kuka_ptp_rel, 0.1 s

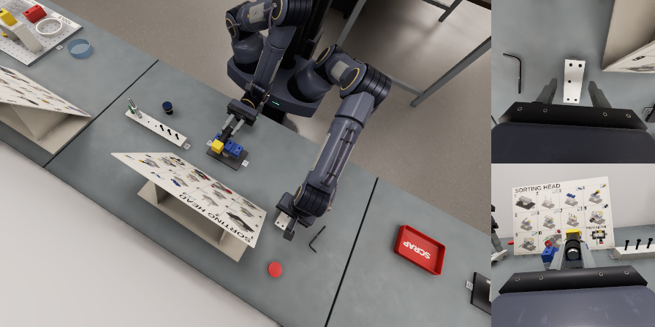R joints -63 68 -24 128 -131 81 5, 475 -6 949, 100 0 0, 0 -100 -1, 27. L joints 5 52 -7 55 -15 70 -8, 621 319 900, 0 0 -100, -7 -100 0, 62. Torso joints 493. Base. Camera 838 204 1648, -37 -13 -92, -50 86 9

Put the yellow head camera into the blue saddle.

R: PTP_REL {A1 -0.01, A2 0.45, A3 0.22, A4 -0.05, A5 0.25, A6 0.28, A7 0.24}
R: GRIP(0.0)
